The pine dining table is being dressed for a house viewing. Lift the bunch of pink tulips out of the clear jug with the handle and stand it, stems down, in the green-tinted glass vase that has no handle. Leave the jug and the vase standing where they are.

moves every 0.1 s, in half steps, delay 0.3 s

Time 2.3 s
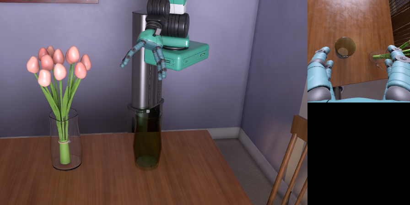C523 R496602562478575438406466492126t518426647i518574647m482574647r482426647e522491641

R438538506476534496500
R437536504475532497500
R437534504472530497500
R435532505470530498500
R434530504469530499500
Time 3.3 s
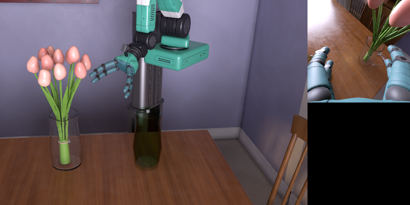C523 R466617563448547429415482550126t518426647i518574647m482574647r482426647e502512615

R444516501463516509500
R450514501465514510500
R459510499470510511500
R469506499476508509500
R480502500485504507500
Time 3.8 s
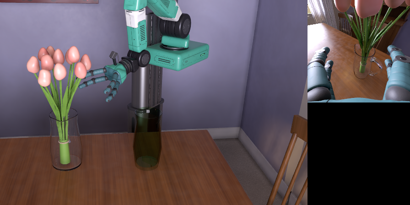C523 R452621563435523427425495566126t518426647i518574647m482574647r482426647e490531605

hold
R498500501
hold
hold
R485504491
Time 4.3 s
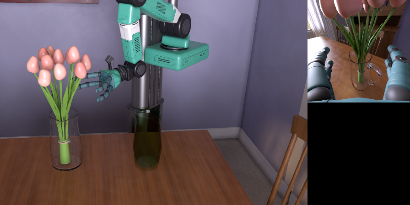C523 R447621563432512428427500568126t518426647i518574647m482574647r482426647e485539602

R470506481
R451510467498502501500
R445510459497502502500
R444510452
R448508450498500501500
R453506453
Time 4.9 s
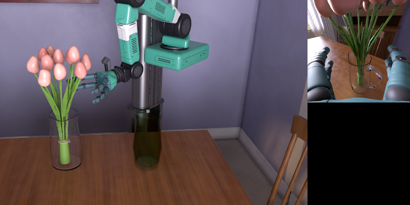C523 R441622559431511428428500569126t518426647i518574647m482574647r482426647e483541603

R458506459
R466504466
R475502474
hold
R496500495
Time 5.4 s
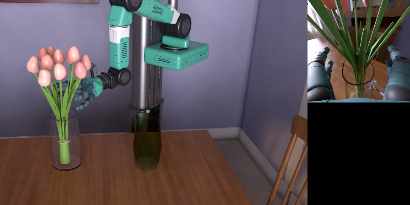C523 R431624549431510428428500569126t518426647i518574647m482574647r482426647e480543603

hold
hold
Rt500512500i500488500m500488500r500512500
hold
Rt500511500i500489500m500489500r500511500
Rt500507499i500490499m500490499r500510499
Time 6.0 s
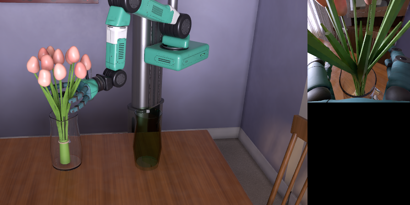C523 R427624546431510428428500569126t518428647i518571647m482571647r482429647e479544603

Rt500506500i500489500m500489500r500511500
Rt500505500i500489500m500489500r500511500
Rt500506500i500502500m500488500r500512500
Rt500494500i500504500m500489500r500511500
Rm500489500r500511500
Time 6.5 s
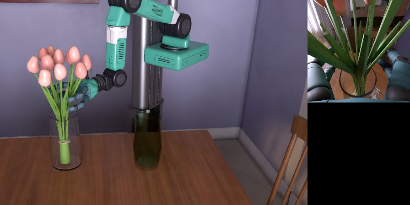C523 R427624546431510428428500569095t518443647i518554647m482553647r482447647e480544603

Rm500494500r500512500
Rt500506500i500497500m500498500r500503500
Rt500512500i500491501m500492499r500507499
Rt500515501i500485501m500486499r500512499
Rt500511500i500486500m500485498r500514498
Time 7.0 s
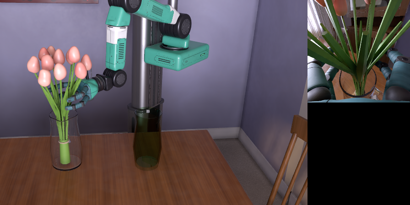C523 R427624546431510428428500569104t518437647i518557647m482544647r482457647e479544603

Ri500487500
Rr500514498
Ri500489501m500487499
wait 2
R500478500
R501454502
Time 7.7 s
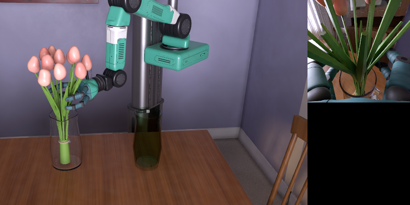C523 R427625546431510428428500569089t518447647i518552647m482542646r482458647e479544603

R503422500
R504406502
R506392501
R505384503500502500500
R505382503
R504382502498502501500
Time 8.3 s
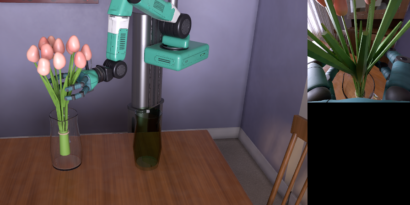C523 R428611546431510428428500569089t518447647i518552647m482542646r482458646e484530609

R503382500
R501382502500502500500
R501390502500502500500
R500400500
R500420500
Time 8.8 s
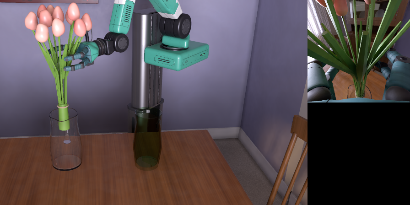C523 R429584546430509429429500570089t518447647i518552647m482542646r482458646e495510622

R500440500
R500466500
R500486500
hold
hold
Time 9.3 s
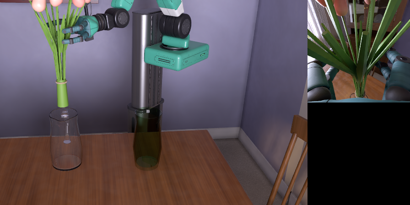C523 R429564547430509429429500571089t518447647i518552647m482542646r482458646e502501631

hold
R526494500
R553490499
R588486499500502500500
R608486499
R621490499500502500500
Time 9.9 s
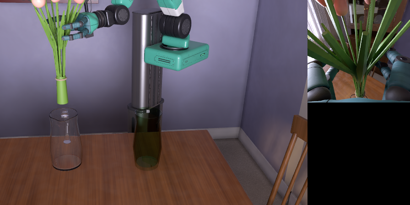C523 R430563547430509429429500571089t518447647i518552647m482542646r482458646e502500632

R624492499
R627494499498502501500
R626496498
R626500498
R626502498501502502500
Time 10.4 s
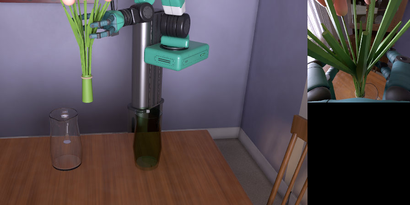C523 R454561547429509430430500571089t518447647i518552647m482542646r482458646e516495634

R626508498
R624510496
R618518498
R606520498500502500500
R581524500
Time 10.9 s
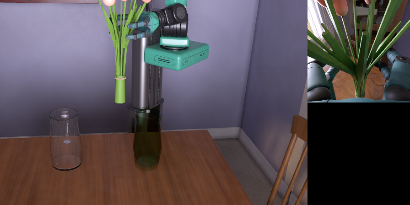C523 R486561546428508432431499573089t518447647i518552647m482542646r482458646e534494633

R557524498
R530516499
hold
hold
hold
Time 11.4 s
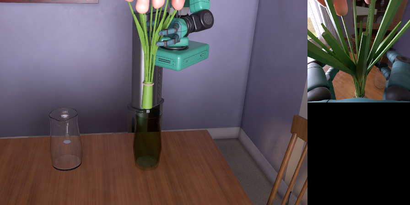C523 R507566546427508432432499573089t518447647i518552647m482542646r482458646e544497628

hold
hold
R495520509
R490544516
R490578513
R495600504
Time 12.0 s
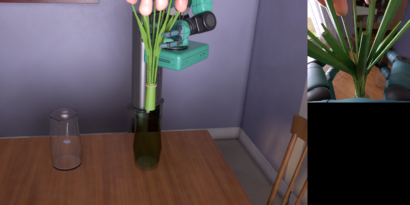C523 R507567547427508432432499573089t518447647i518552647m482542646r482458646e544498627

R500618500
R500624500
R500626500
R500622500
R500614500
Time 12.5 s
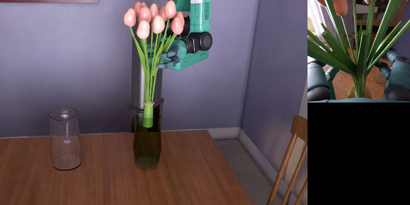C523 R506591548427508432432499573089t518447647i518552647m482542646r482458646e548512609

R500598500
R500576500
R500558503
R501540502
R501530502
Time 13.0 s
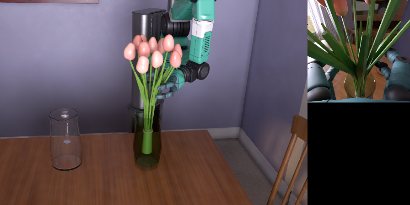C523 R506616548427508432432499573089t518447647i518552647m482542646r482458646e551535592

R500522500
R500518500
hold
R500504500
hold
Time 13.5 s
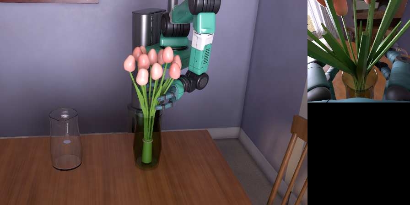C523 R506623548427508432432499573089t518447647i518552647m482542646r482458646e552543588

hold
Rt500504501i500495501m500493500r500506500
R500502500t500499500i500501500m500500501r500500501
Rt500498500i500502500m500502500r500498500
R500502500t500496500i500504500m500504500r500496500
Rt500491499i500510500m500516499r500483499
Rt500480499i500521499m500527499r500472499
Ri500518500m500527500r500473500
Rt500490500i500511499
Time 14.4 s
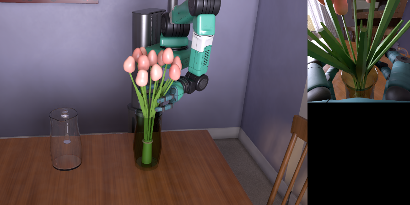C523 R506624548427508432432499573095t518444647i518555647m482545647r482456647e552543588

Rt500497501
Rt500500501
hold
hold
hold
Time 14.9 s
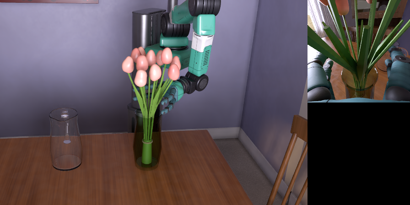C523 R506624548427508432432499573126t518425647i518573647m482575647r482426647e552543588

hold
hold
R514500514
R532500531
R553498548502500499500
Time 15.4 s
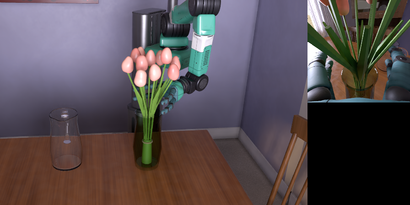C523 R506624548427508432432499573126t518426647i518574647m482574647r482426647e552543588

R562496556
R567494559503500498500
R567494562503500498500
R566490560505500496500
R562488556
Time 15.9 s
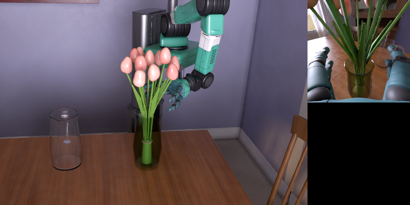C523 R515624557427509432432499573126t518426647i518574647m482574647r482426647e566543592

R553490548
R540492537
R523496523
hold
R500500500502500499500
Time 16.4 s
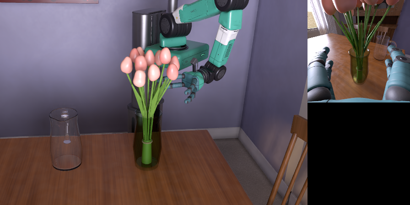C523 R528622569428512432431499573126t518426647i518574647m482574647r482426647e580540601

hold
hold
R500500500
hold
hold
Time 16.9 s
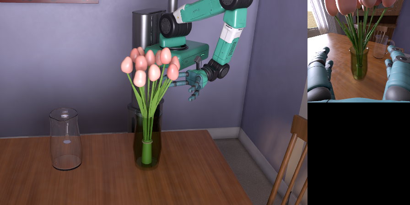C523 R531621572428513432431499573126t518426647i518574647m482574647r482426647e584539604

hold
hold
hold
hold
hold
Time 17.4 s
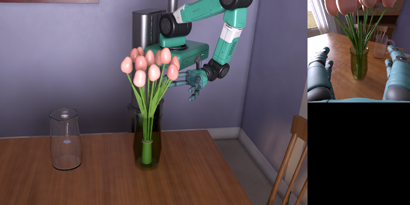C523 R531621572428513432431499573126t518426647i518574647m482574647r482426647e584539604

hold
hold
hold
hold
hold
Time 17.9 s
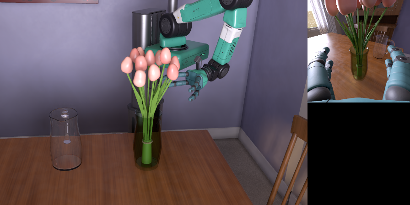C523 R531621572428513432431499573126t518426647i518574647m482574647r482426647e584539604

done
